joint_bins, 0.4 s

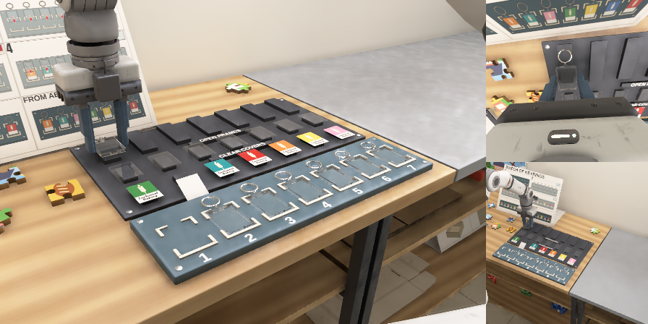R joints -23 52 82 0 46 1, 639 246 24, -1 0 -100, 36 -93 0, 40. Torso joints 483. Camera 0 197 317, 85 -23 -47, -24 -97 2

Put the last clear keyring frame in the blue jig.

127 100 175 126 108 130 85 128
